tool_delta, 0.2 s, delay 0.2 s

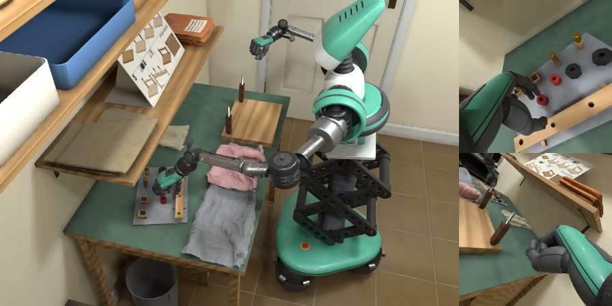R 131 1123 1913, -40 86 -32, -68 -51 -53, 0, tips 35 65 102, 20 42 64, 5 40 64, -10 38 59, -22 37 55. L -222 1225 1121, 0 100 0, 100 0 5, 42, tips 15 -18 124, 24 -76 126, 7 -76 125, -10 -41 66, -22 -39 59. Base. Camera 1286, 0 67 74, 100 0 0

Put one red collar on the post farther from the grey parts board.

Rt500500501i500500500m500500500r500499500l500500500 L495481509500500500501t500501500i500500500m500500500r500500500l500500500 B500500500
